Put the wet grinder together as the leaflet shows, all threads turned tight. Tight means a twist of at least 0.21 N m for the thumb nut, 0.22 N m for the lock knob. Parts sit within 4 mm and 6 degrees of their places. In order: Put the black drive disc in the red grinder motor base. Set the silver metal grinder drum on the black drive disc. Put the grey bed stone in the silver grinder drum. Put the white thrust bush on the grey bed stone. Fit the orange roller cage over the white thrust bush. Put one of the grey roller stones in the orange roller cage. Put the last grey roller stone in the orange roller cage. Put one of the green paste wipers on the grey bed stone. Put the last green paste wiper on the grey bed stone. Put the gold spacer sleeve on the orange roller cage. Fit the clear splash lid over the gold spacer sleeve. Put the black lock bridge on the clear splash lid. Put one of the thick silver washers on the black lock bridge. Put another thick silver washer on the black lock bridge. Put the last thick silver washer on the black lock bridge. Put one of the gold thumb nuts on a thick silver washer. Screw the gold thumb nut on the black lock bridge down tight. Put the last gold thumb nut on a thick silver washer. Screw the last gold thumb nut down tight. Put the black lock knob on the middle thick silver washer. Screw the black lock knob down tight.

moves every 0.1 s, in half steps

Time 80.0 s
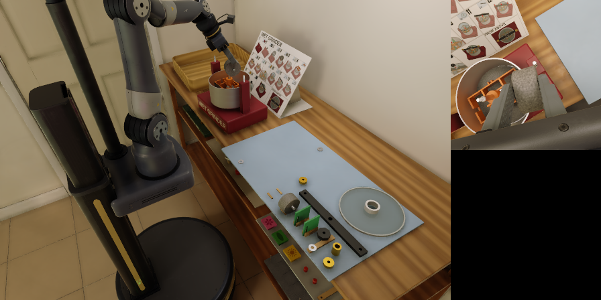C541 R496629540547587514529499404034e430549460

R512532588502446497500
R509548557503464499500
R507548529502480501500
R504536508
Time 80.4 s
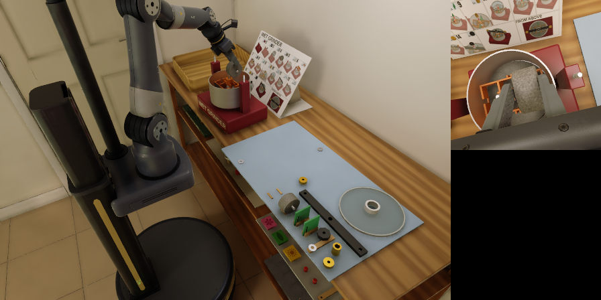C541 R497638551543587525551500414034e435551469

R501518498
hold
hold
R502498497
hold
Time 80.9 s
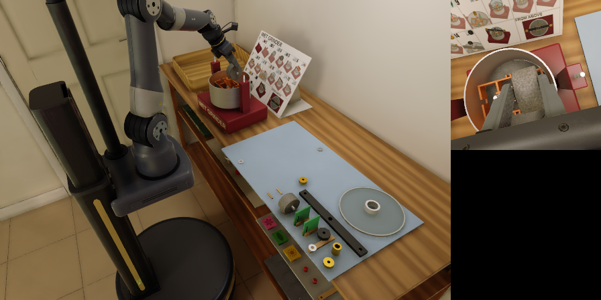C541 R497640551543587525550500414034e435552470

R502498497
R503498495
hold
hold
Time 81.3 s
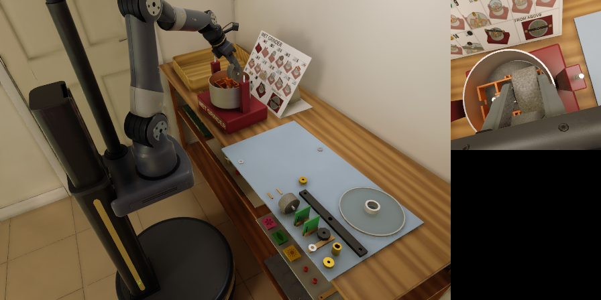C541 R498640551543587525550500414034e436552470

hold
R498510496501498498500
R498528496
R498548496
R498558499
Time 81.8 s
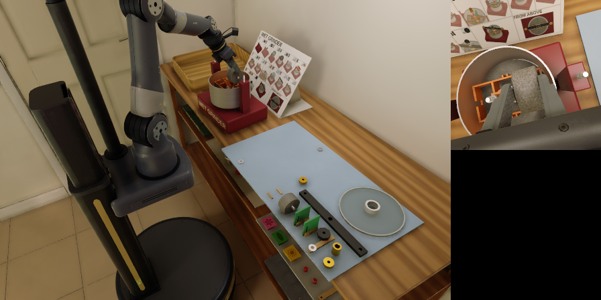C541 R498646551543587526551500414034e437552472

R499564497
R499560497
R499544497
R499530497
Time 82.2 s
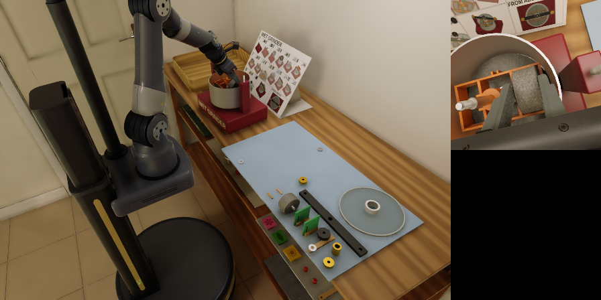C541 R498659550543587526551500414034e440555478

R498520499
R499518497
R499518497
R499514497
